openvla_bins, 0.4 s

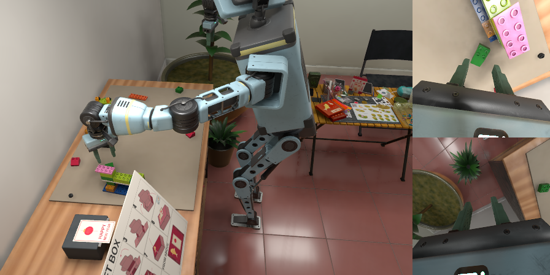R 22 -524 1682, -1 73 68, -37 63 -68, 39. L -386 73 1189, -2 73 69, -82 39 -43, 48. Base. Camera 963, 1 -73 -68

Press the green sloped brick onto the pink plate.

128 128 128 128 128 128 91 127 148 149 129 158 155 110 128 128 128
